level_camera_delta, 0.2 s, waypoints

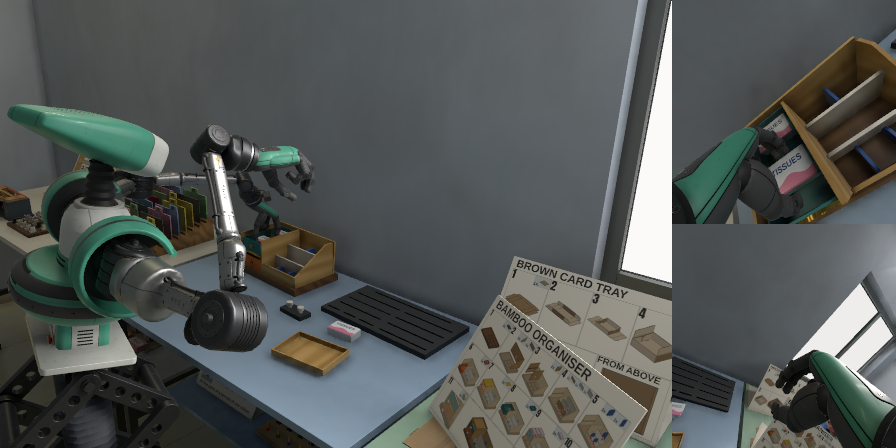R -73 349 1194, 43 87 26, 74 -50 45, 18, tips 15 30 124, 24 63 125, 7 63 125, -10 41 66, -21 39 59. L -229 729 1914, -13 99 -10, -70 -17 -69, 58, tips 15 -10 124, 24 -83 125, 6 -82 125, -10 -40 66, -21 -40 59. Base. Camera 1605, 0 33 94, 100 -1 0

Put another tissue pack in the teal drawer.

R501500501500500500501t500501500m500499500r500500500l500500500 L501497502488500512501t500500500i500500500m500497500r500500499l500501501
